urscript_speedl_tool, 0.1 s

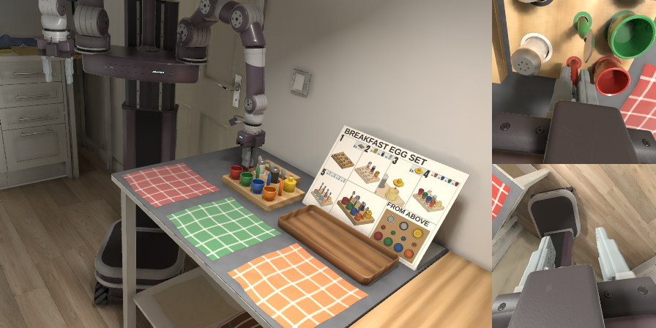R -571 357 1297, 1 100 0, -100 1 -6, 55. L 75 598 1321, -1 100 0, -76 0 -65, 11. Base. Camera 1474, 5 42 91, 99 -11 0

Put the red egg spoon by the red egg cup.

speedl(in_tool([0.000, 0.000, 0.000, 0.00, 0.00, 0.00]), a=5) # right
rq_move(105) # right
speedl(in_tool([-0.004, 0.001, -0.002, 0.00, 0.00, 0.00]), a=5) # left
rq_move(196) # left
set_base([0.000, 0.000, 0.00])
